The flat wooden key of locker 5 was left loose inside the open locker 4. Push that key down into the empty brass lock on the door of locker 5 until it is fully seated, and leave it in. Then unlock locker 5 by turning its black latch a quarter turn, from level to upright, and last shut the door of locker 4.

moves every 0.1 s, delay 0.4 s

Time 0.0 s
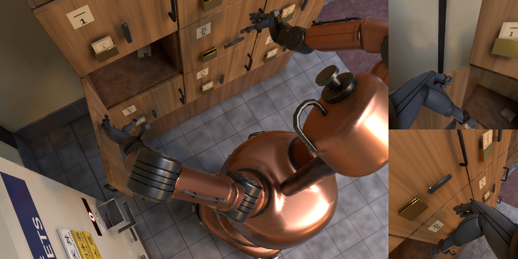C572 R538755421412543518537541583081t513490603i518589604m503590605r489590602e615675354 L438778349500556583600505496081t513510603i518411604m503411605r489410602e477685286

hold
Lm500501500
Li498500500m500516499r500509501
Li496500500m500537488r500536496
Li496500500m501547468r502554473
Li497500500m502536463r502544457
Lm501516473r502521462
Lm501504488
Lm500501494
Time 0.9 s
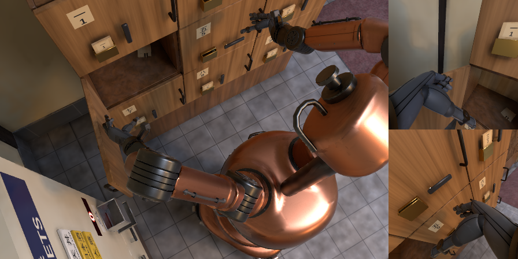C572 R538755421412543518537541583081t513490603i518589604m503590605r489590602e615675354 L438778349500556583600505496073t513510603i515411604m503438599r489434602e477685286

Lm500500496r500499496
R500501500 L500501500r500499496
R500505500e500505500 L500505500e500505500
R500510500e500511499 L500510500e501511499
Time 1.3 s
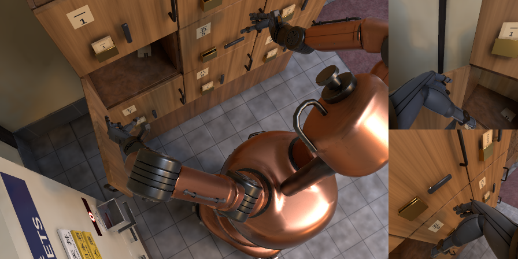C572 R538755421412543518537541583081t513490603i518589604m503590605r489590602e615675354 L438778349500556583600505496061t513510603i513411604m505463566r491467559e477685286

R500515500e501516499 L500515500e501516499
R500519500e500519500 L500519499e500519500
R501524500e499521502 L500523500e498523502
R500526500e498522503 L500526500e496524503
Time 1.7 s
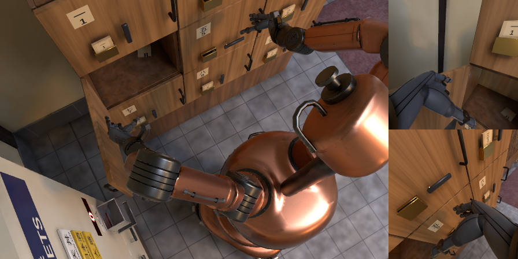C572 R538757421412543518537541583081t513490603i518589604m503590605r489590602e615676355 L438780349500556583600505496061t513511603i513411604m505463563r491466555e477686286

R500525500e499522503 L500525500e497524502
R500522499e500522501 L500522500e499522500
R501520499e501521500 L501520500e500520500
R501518500e501520499 L501519499e501519499
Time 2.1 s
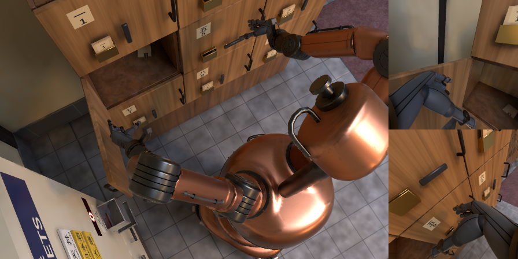C572 R538764421412543518537541583081t513490603i518589604m503590605r489590602e614684355 L438788349500556583600505496061t513511603i513411604m505463563r491466555e476694287

R500520500e500520500 L500520500e501520500
R499521500e499521500 L500521500e500521500
R500522500e499521501 L500521500e499522500
R500520500e500520500 L500520500e500520500
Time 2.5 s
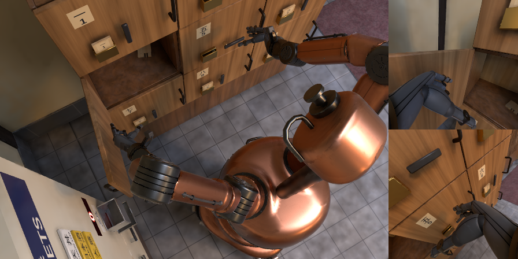C572 R539776421412543518537541583081t513490603i518589604m503590605r489590602e614693356 L438799349500556583600505496061t513511603i513411604m505463563r491466555e475704287

R500519499e501520499 L500518500e501519500
R500519500e501520499 L500519500e501520500
R501520500e500521500 L500521499e500521500
R500520500e500521500 L500521500e500521500
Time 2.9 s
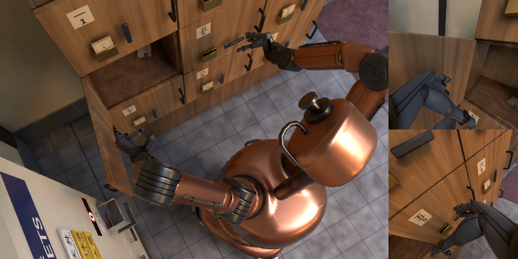C572 R538785421412543518537541583081t513490603i518589604m503590605r489590602e614702356 L438808349500556583600505496061t513511603i513411604m505463563r491466555e475713287

R500520500e500521499 L500520500e501520499
R500521500e500521500 L500521500e500521500
R500521500e500521500 L500521500e500521500
R500521500e500521500 L500520500e501520499
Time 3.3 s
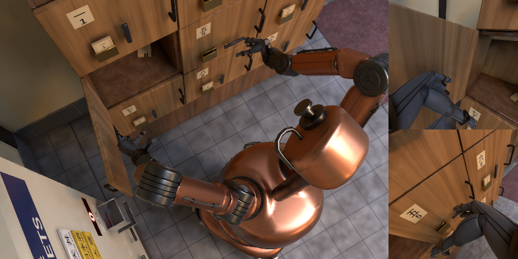C572 R538793421412543518537541583081t513490603i518589604m503590605r489590602e614711356 L438817349500556583600505496061t513511603i513411604m505463563r491466555e475722287

R500520500e500521499 L500520500e501520499
R501518499e501521498 L501519499e502520499
R500514499e503520496 L500515500e505517496
R500510500e502514497 L500509500e504511497
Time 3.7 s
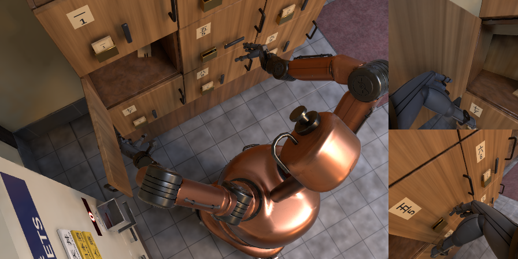C572 R538803421412543518537541583081t513490603i518589604m503590605r489590602e614720356 L438826349500556583600505496061t513511603i513411604m505463563r491466555e475731287

hold
hold
hold
hold
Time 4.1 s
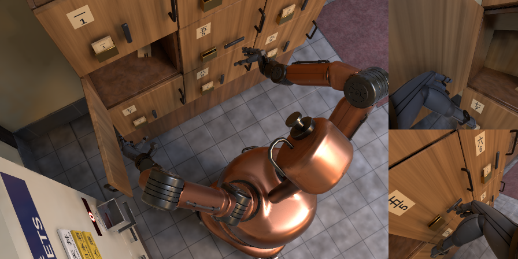C572 R538810421412543518537541583081t513490603i518589604m503590605r489590602e615729355 L438833349501556583600504496061t513511603i513411604m505463563r491466555e476739287

L500501500
hold
L499503512500503498500t500495501i500505501m500500499
L497506528501506496500t500499500i500501500m501500500
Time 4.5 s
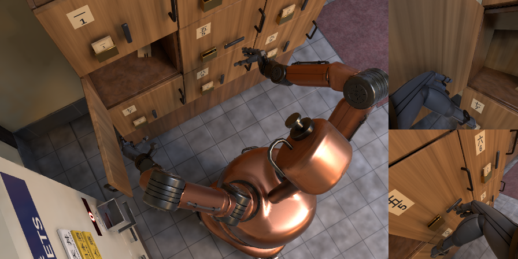C572 R538810421412543518537541583081t513490603i518589604m503590605r489590602e615731354 L438834349500556583600504496061t513511603i513411604m505463563r491466555e477740286

L495509541501508494500t500499500i500501500
L495511549500509493500t500502500i500497500
L495511552499509493500
L496511553499508494500m499500500
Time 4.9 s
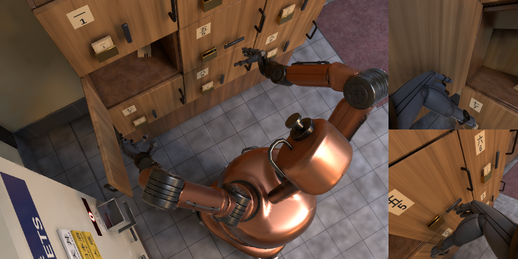C572 R538810421412543518537541583081t513490603i518589604m503590605r489590602e615731355 L437835352504556583600503493057t513508604i513414605m505463562r491466555e476741287

L497511554498506495500
L498511554497505496500
L499510554497504497500
L500510553497502498500
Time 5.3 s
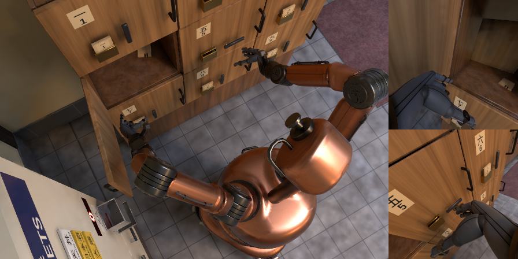C572 R538810421412543518537541583081t513490603i518589604m503590605r489590602e615731355 L436839374520555581598493480059t513510603i513413604m506463562r491466555e470747296

L502511553497500499500
L503511553497499501500
L504511553496498503500
L505511553496497504500
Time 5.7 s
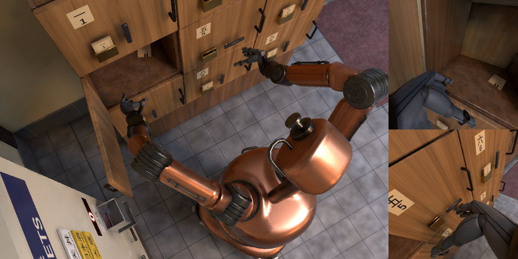C572 R538810421412543518537541583081t513490603i518589604m503590605r489590602e615731355 L435844397530557577595486474059t513509604i513414605m505463562r491466555e466756309

L507510553497496505500
L508509553497496506500
L507509550496494507500
L504510547496493508500
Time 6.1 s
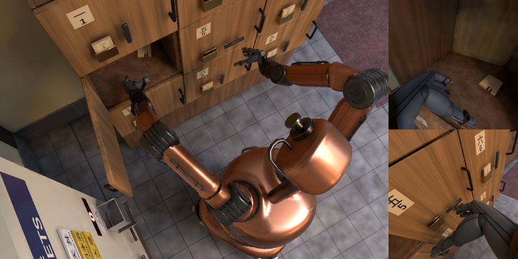C572 R538810421412543518537541583081t513490603i518589604m503590605r489590602e615731355 L436849417528560574596486475059t513509604i513414605m505463562r491466555e470765327

L506507539498494507500
L508503530499496506500
L506500517
L503500506
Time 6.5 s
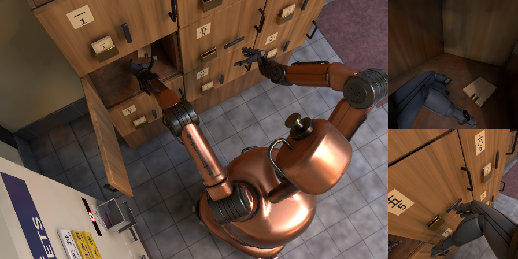C572 R538810421412543518537541583081t513490603i518589604m503590605r489590602e615731355 L438854443517567572598493483059t513509604i513414605m505463562r491466555e486777349

R500500499
hold
hold
L500500500
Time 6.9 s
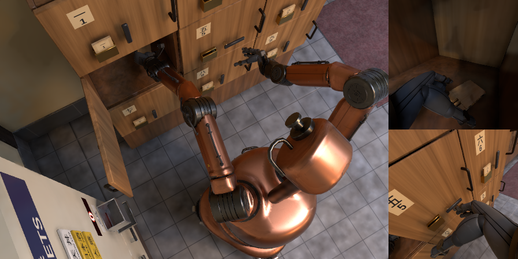C572 R538810421412543518537541583081t513490603i518589604m503590605r489590602e615731355 L441855454509569571599500487059t513509604i513414605m505463562r491466555e500791360

hold
hold
hold
hold
hold
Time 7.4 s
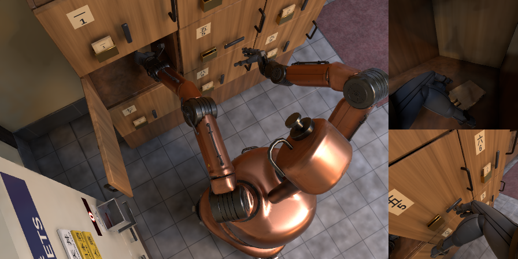C572 R538811421412543518537541583081t513490603i518589604m503590605r489590602e615731355 L440856454509569572599500488059t513509604i513414605m505463562r491466555e501792360

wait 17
L497505502t500498501i499500500
L494510504500501500500
L495511504
L497509503
L499508502
L499509500
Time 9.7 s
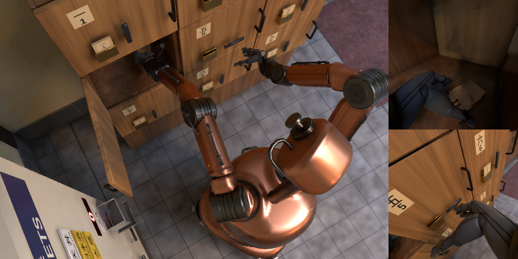C572 R538811421412543518537541583081t513490603i518589604m503590605r489590602e615731355 L440856454509569572599500488058t513509604i513414605m505463562r491466555e500793360

hold
L500502499
L501502500499500500500
Lt500496500i500505500
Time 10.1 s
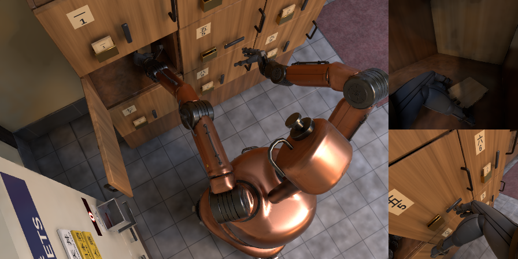C572 R538811421412543518537541583081t513490603i518589604m503590605r489590602e615731355 L438862456510569571599500487056t513507604i512414605m505463562r491466555e498800360

hold
Li499507500
L501502500i499508501
Li499510501
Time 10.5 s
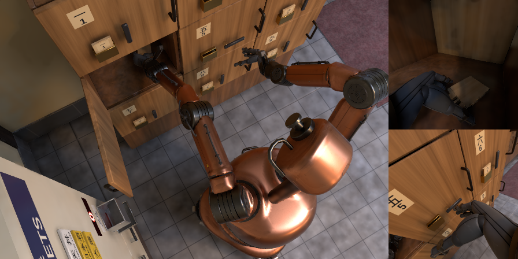C572 R539811421412543518537541583081t513490603i518589604m503590605r489590602e615731355 L438862455509569571599500487057t513508604i513414605m505463562r491466555e498801360

Lt499504499
Lt499505499i499507501
Li499507500
hold
